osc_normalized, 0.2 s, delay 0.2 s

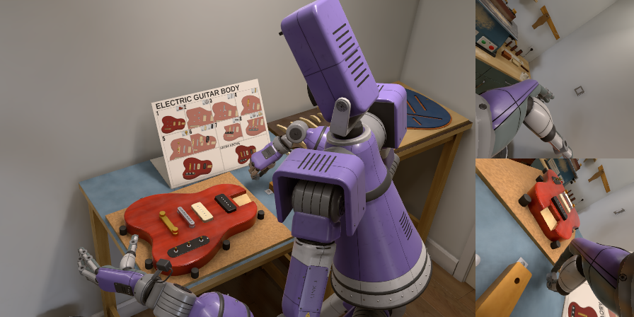R 404 -304 39, 34 -20 -92, 49 87 -1, 5, tips 15 31 124, 16 59 125, 6 44 66, -10 41 58. L 430 432 309, 72 -70 0, -69 -71 12, 96, tips 15 12 123, 21 -106 124, 4 -106 125, -13 -107 122. Base. Camera -190 1085 1181, 35 -73 -58, -88 -47 5

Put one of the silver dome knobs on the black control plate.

[0.017, 0.251, 0.111, -0.001, -0.006, 0.000, 1.00, 0.000, 0.000, 0.000, 0.000, 0.000, 0.000, 0.000, 0.000, 0.000, 0.000, 0.000, 0.000, 0.000, 0.000, 0.000, 0.000, 0.000, 0.000, -1.00, 0.000, 0.000, 0.000, 0.000, 0.000, 0.000, 0.000, 0.000, 0.000, 0.000, 0.000, 0.000, 0.000, 0.000, 0.000]
